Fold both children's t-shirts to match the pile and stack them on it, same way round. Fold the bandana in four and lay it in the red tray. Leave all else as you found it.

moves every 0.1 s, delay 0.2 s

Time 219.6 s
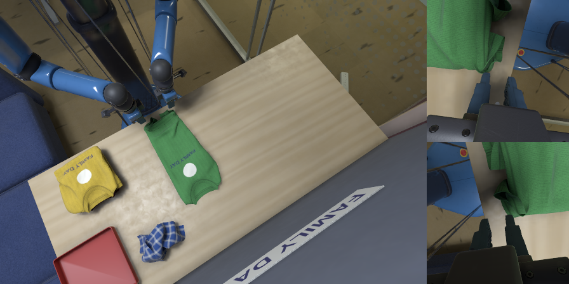C573 R416735346506600504553500415024e337672368 L445735364494600496447500585024e450670446

R509498487 L509498487
R512499481 L514499481
R516500473 L518500474
R521500467 L522500468
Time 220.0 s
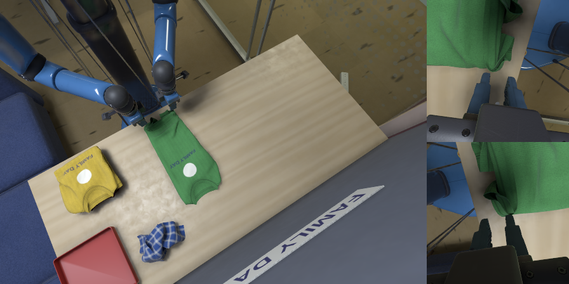C573 R419732341506600504553500415024e340673368 L449732359494600496447500585024e449671443

R523500463 L524500464
R524500462 L525500463
R523500463 L525500464
R521500466 L523500467
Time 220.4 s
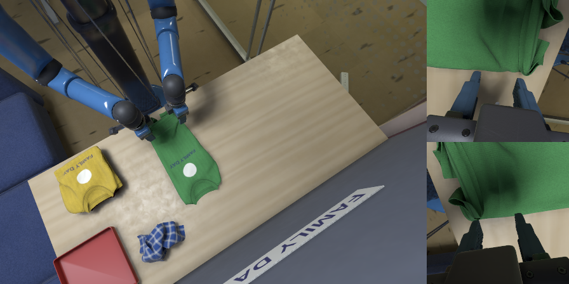C573 R428732326506600504553500415050e353674364 L459731345494600496447500585050e448674428

R517500472 L519500472
R514501477 L515501478
R511503482 L511503483
R509505486 L509505486
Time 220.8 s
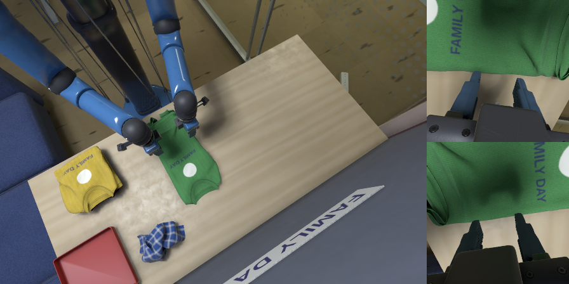C573 R437731312506600504553500415050e366674356 L468731331494600496447500585050e451674412

R507507489 L508507489
R506508490 L507509491
R505509492 L505509492
R504509494 L504509494
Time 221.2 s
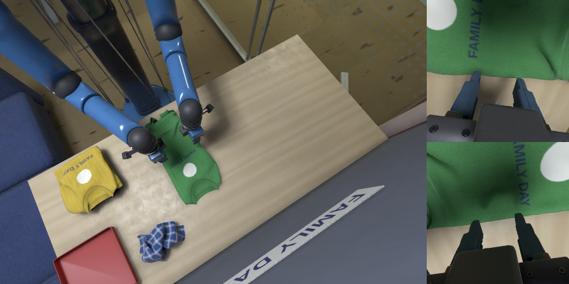C573 R441734306506600504553500415050e372673351 L472734325494600496447500585050e453673405

R503508495 L504508496
R502507497 L503507496
R502504498
R501502500
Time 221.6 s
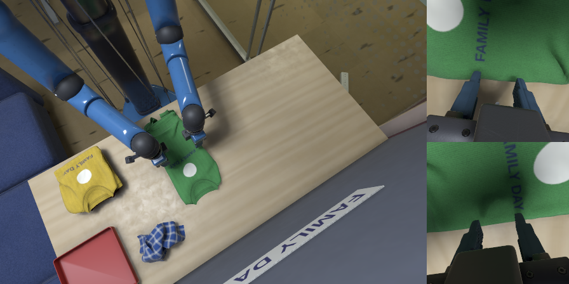C573 R442737303506600504553500415050e375672349 L474737323494600496447500585050e454673402

hold
hold
R499503500 L500504501
R499506500 L499506501
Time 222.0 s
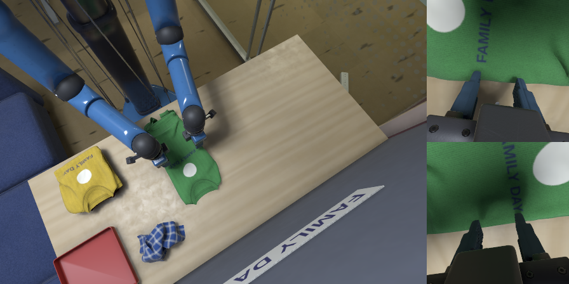C573 R443738303506600504553500415050e375672349 L474738322494600496447500585050e455673401

R498508500500500501500 L499508501501500499500
R498509500 L499509501
R498510500 L499510501
R498510500 L499511502
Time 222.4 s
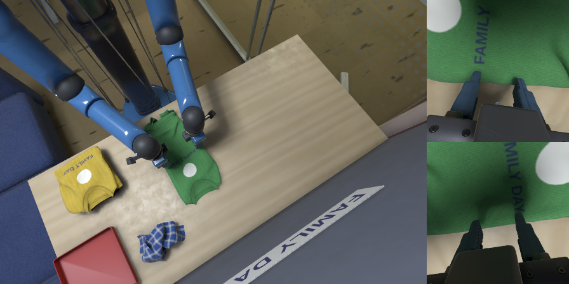C573 R442740303505600504553501415050e375672349 L474740323495600497447500585050e455673401

R498510501 L499510502
R499509501499500501500 L499510502
R498508501 L499509501501500499500
R499507500 L500506500
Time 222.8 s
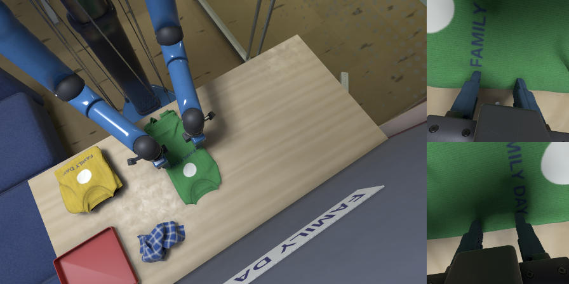C573 R441744303505600504553500415050e375672348 L474744323495600497447500585050e455673401

L500504500
hold
hold
hold
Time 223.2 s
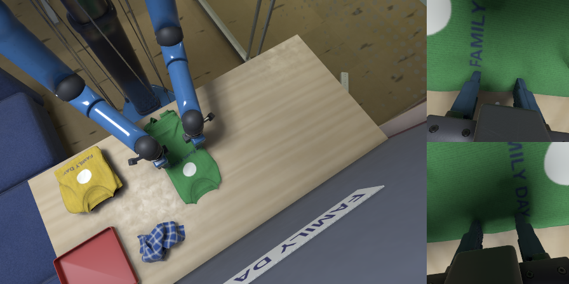C573 R441747303504600503553500415050e376672348 L473747324496600498447500585050e455673400

hold
R499502500
L500502500
R500503500
L500503500
R500502500
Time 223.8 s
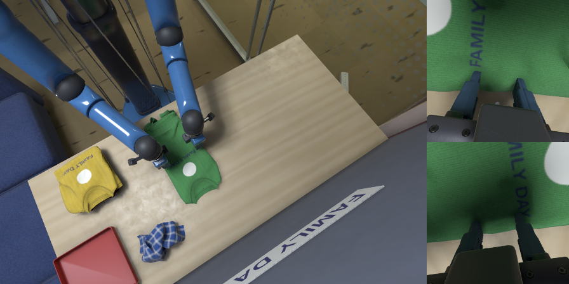C573 R441747303504600503553500415050e376672348 L473747324496600498447500585050e455673400

R500503500
hold
R500503500 L500503500
L500504500
R500504500
R500504500500500500493 L499503501500500500493
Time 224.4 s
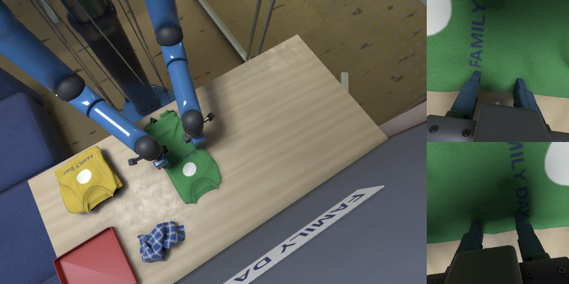C573 R441747303504600503553500415050e376672348 L473747324496600497447500585050e455673400

hold
L500503500501500501492
L500504500
hold
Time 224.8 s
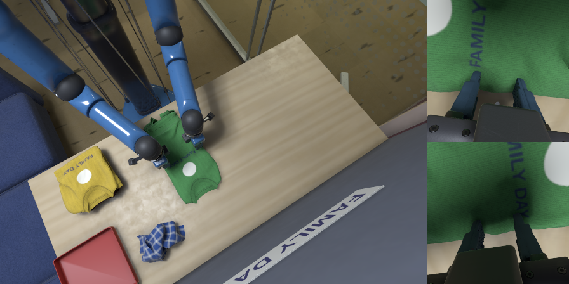C573 R441747303504600503553500415043e376672348 L473747324496600497447501585049e454673401

L500503501500500500503
R500504500500500500496 L500504501500500500497
hold
hold
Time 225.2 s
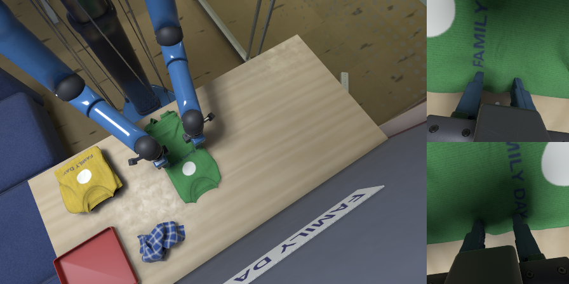C573 R441747303505600503553500415039e376672348 L473747323496600496447501585042e455673401

hold
R500504500501500500495 L500504501501500500494
hold
R499504501500500501500
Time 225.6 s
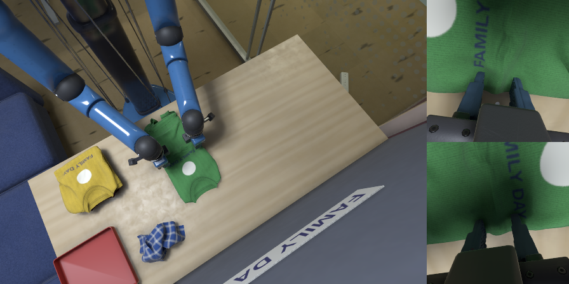C573 R441747303505600503553500415035e376672348 L473747323496600496447501585035e455673401

hold
R500505500500500500495 L499505501501500500495
hold
L500504502
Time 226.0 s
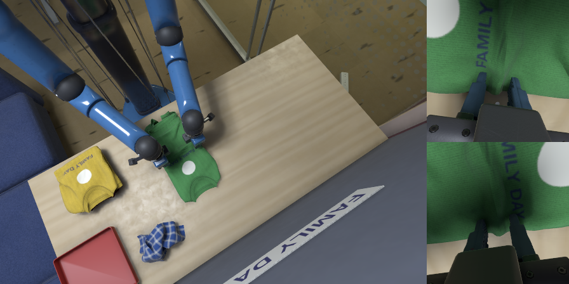C573 R441747303504600502553500415030e376672348 L473747323496600496447501585030e455673401

hold
R499504501501500501495 L500504501501500500496
hold
R500505500500500500500
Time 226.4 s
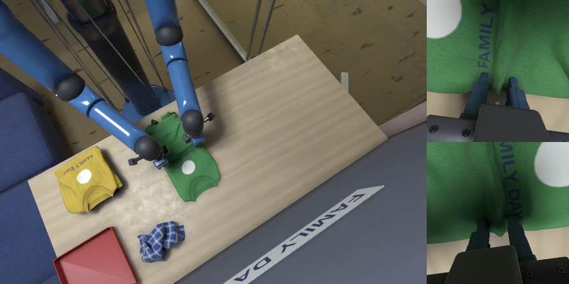C573 R441747303505600503553500415026e376672348 L473747323496600496447501585026e455673401

L499505501
R499504501500500500495 L500505501501500501494
L500504501
R500505500
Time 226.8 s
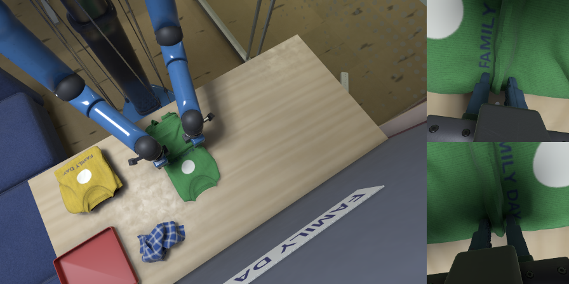C573 R441747303505600502553500415021e376672348 L473747323496600497447501585021e455673401

hold
R499504500500500501495 L500505501501500500495
hold
L500504501
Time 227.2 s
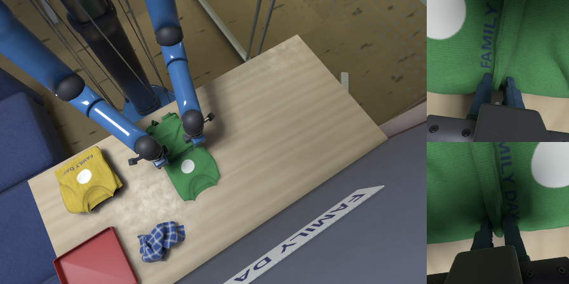C573 R441747303505600502553500415017e376672348 L473747323496600497447500585017e455673400

hold
R500504500501500500494 L500504501501500500494
hold
hold
hold
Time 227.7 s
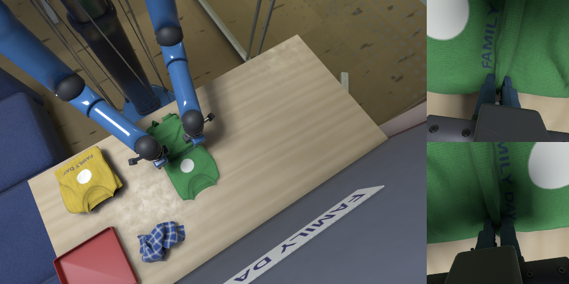C573 R441747303504600502553500415012e376672348 L473747323496600497447500585012e455673400

R499505500500500500494 L500504501500500500494
R499505500500500500494 L500504501500500500494
hold
hold
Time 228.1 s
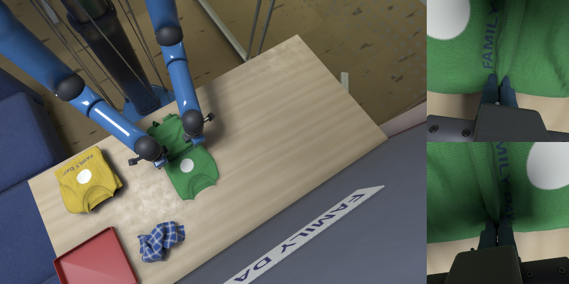C573 R441747303505600503553500415007e376672348 L473747324496600497447500585007e455673400

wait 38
L500505501
hold
hold
hold
hold
hold
L501504501
hold
hold
hold
hold
hold
hold
hold
hold
hold
hold
hold
hold
hold
hold
R500502500500500501500 L500501500
R500500500 L500498500
R500496500 L501496500501501499500
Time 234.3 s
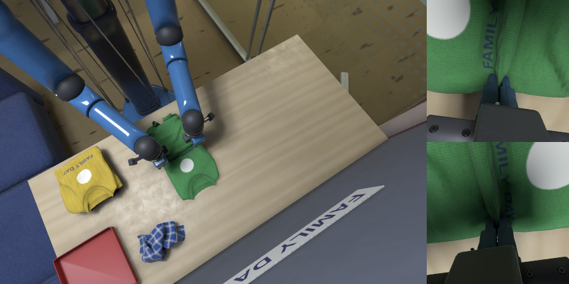C573 R441747303505600503553500415007e376672348 L473747324495600497447500585007e455673401

R500493500 L501493500
R500490500 L500490500
R500487500499500500500 L500488500499500499500
R500485500498500499500 L501485499498500499500
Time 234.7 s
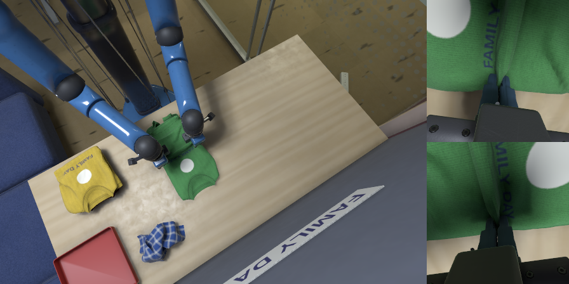C573 R441745303504600503553500415007e375672349 L474745323496600498448500585007e454673401

R501483499497500498500 L501483499497500499500
R500480499497500498500 L501480498497500498500
R500478499497500498500 L500478498497500498500
R501476498497500498500 L500476498497500498500
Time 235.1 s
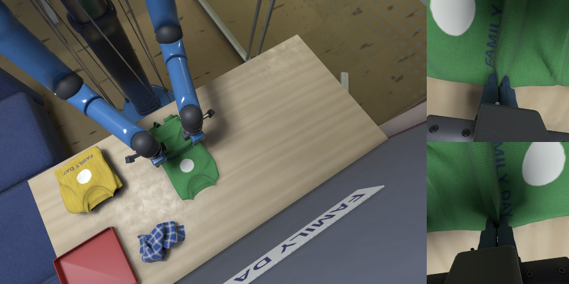C573 R441738303506600500553497415007e374672350 L474738323498600495448503585007e454673403

R501474498497500498500 L501474499497500498500
R501471498497500498500 L502471498496500498500
R501470498497500497500 L501470497496500498500
R502470497496500497500 L501469497496500498500
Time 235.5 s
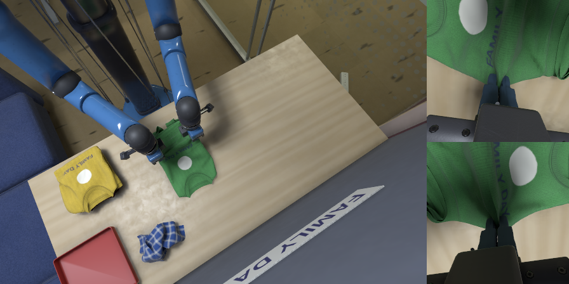C573 R442727302509599495553491415007e371673352 L474727322501599490448509585007e453674405

R501469496496500498500 L501469497496500498500
R502468496497500498500 L502469497497500498500
R502469496497500497500 L502469497497500498500
R502471496496500497500 L502470496496500498500
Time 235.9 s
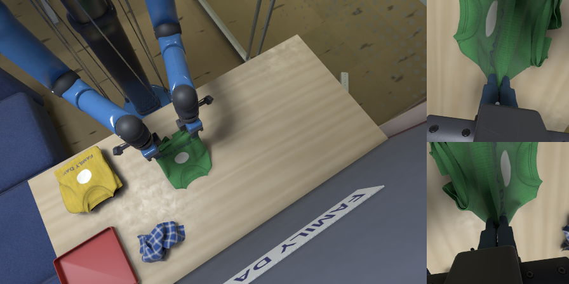C573 R442713301513599489552484416007e371673352 L475713321504599483448516584007e453674406

R502472496496500498500 L502472495496500498500
R502474495496500498500 L502474495496500498500
R502477494496500497500 L502477495496500498500
R502478492495500497500 L501478492495500497500
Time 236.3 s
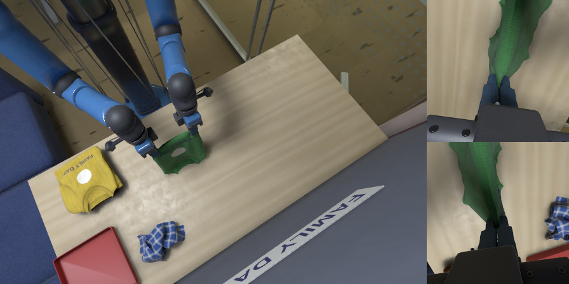C573 R443699299517597484551477417007e372673351 L476699319507597478449522583007e453673404

R501479490495500497500 L501479489495500496500
R500480487495500497500 L500480486495500497500
R499481484495500497500 L499481484495500497500
R499482481495500497500 L499482481495500497500
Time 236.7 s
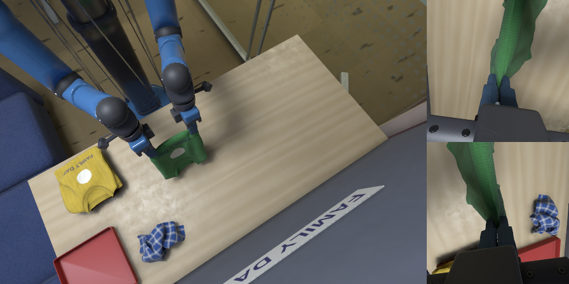C573 R444689296521595477550469419007e374672350 L476689316511595471450531581007e454673400

R499484479495500497500 L498484480495500497500
R498485478495501497500 L498485479495500497500
R498485478496500497500 L498485478496500497500
R498486478496500498500 L498486478496500497500
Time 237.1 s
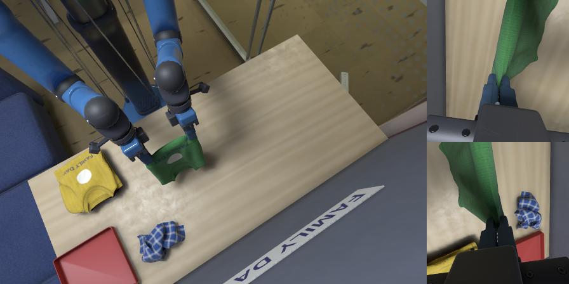C573 R443681288526592470549461422007e376671347 L476680308515592464452539579007e454671394

R497488479496500498500 L498487478496500498500
R497489479496500498500 L497489479496500498500
R498490480496500498500 L498490480496500498500
R498492482496500498500 L498491482496500498500
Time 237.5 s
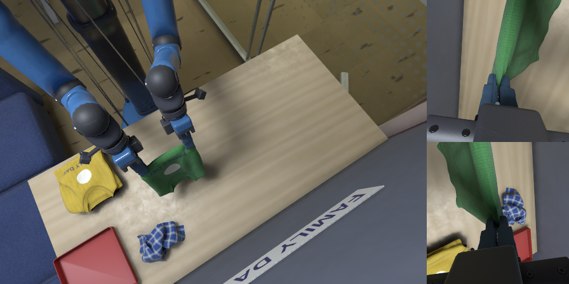C573 R442674278529589465547455424006e378670342 L475674298519589459453545576007e454669386

R498492483496500498500 L498492483497500498500
R499493484497500498500 L498494484497500498500
R499495487498500498500 L499495487497500498500
R499497493 L500497493
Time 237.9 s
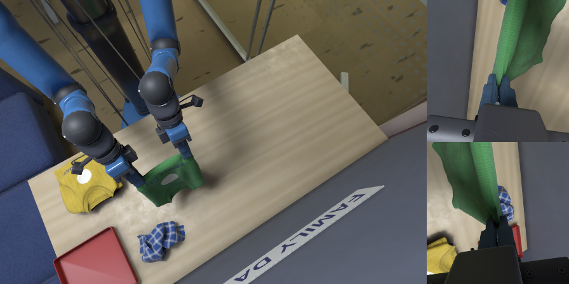C573 R441670270532586460546449427006e379669339 L474670290521586454455550574006e454666381

hold
hold
hold
hold
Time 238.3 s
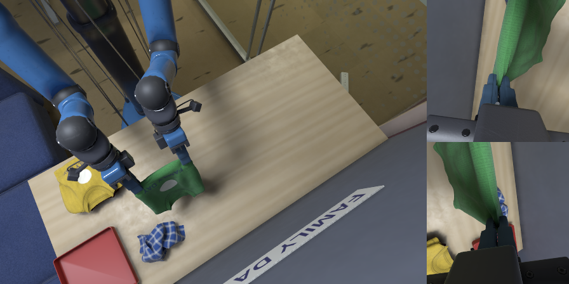C573 R441668266533585459545447428006e380668337 L473668286523585452455553572006e454665379

hold
hold
hold
hold
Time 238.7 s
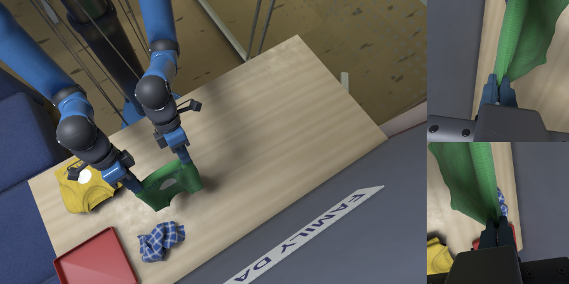C573 R441668266533585459545447428006e380668337 L474668286523585452455553572006e454665379

hold
hold
hold
hold
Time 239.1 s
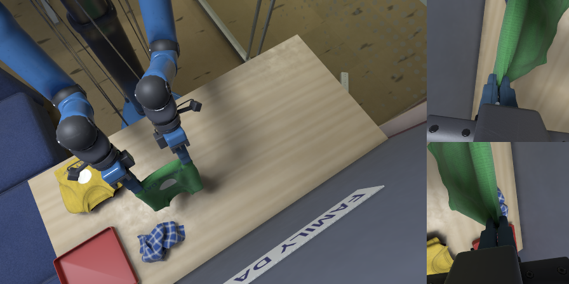C573 R441668266533585459545447428006e380668337 L473668286523585452455553572006e454665379

hold
hold
hold
hold
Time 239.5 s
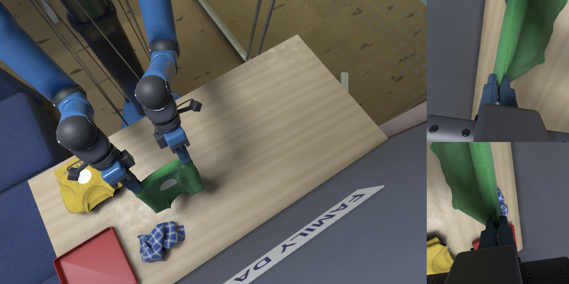C573 R441668266533585459545447428006e380668337 L473668286523585452455553572006e454665379

hold
hold
hold
hold
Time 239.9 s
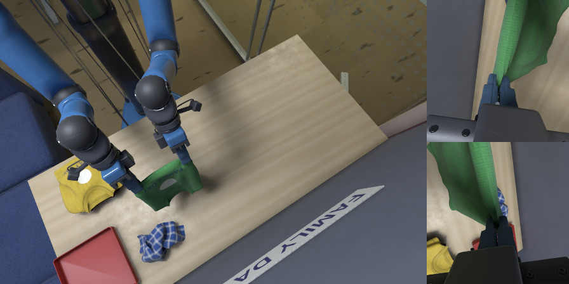C573 R441668266533585459545447428006e380668337 L473668286523585452455553572006e454665379

hold
hold
hold
hold
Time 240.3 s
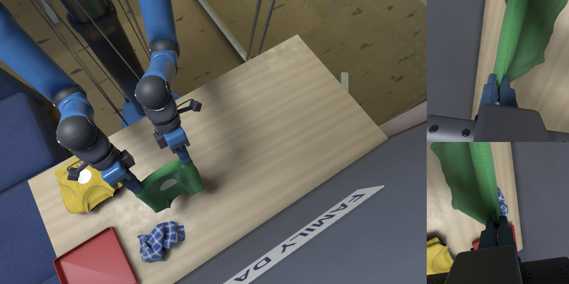C573 R441668266533585459545447428006e380668337 L473668286523585452455553572006e454665379

hold
hold
hold
hold
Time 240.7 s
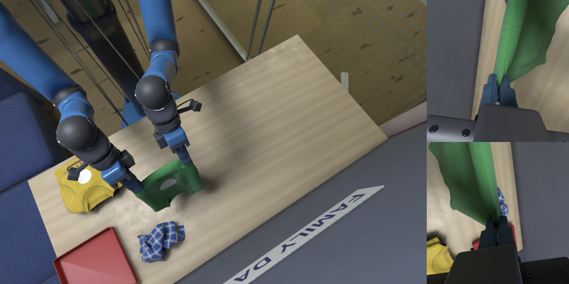C573 R441668266533585459545447428006e380668337 L473668286523585452455553572006e454665379

hold
B500498500
B499491500
R499501499 B497482500
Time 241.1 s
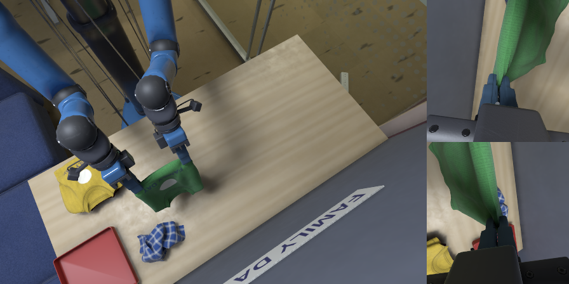C573 R441668266533585459545447428006e380668337 L473668286523585452455553572006e454665379

B495473500
B494466500
B493459500
B492455499
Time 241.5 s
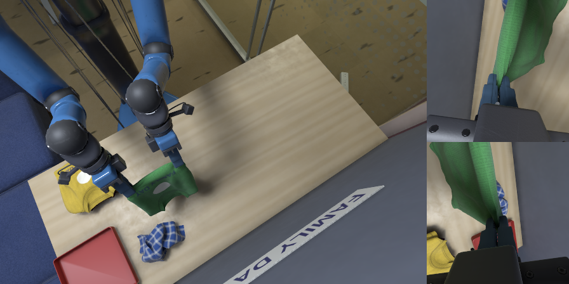C573 R434668263533585459545447428006e373668334 L466668283522585452455553572006e447665376

B492452499
B492450500
B492449500
B492451500
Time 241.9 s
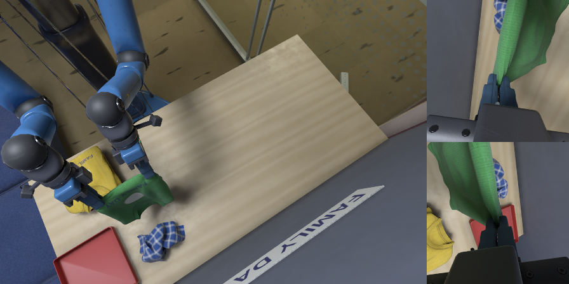C573 R413668254533585459545447428006e355668327 L446668275523585452456553572006e429665368

B492454500
B493458499
L501500501 B494464499
B495471500
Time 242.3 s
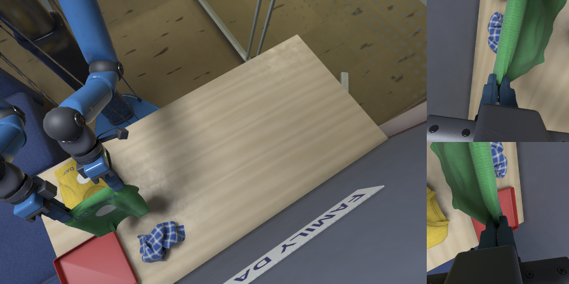C573 R395668247533585459545447428006e334668318 L428668267523585452456553572006e408665360

B496479500
B498487500
hold
hold
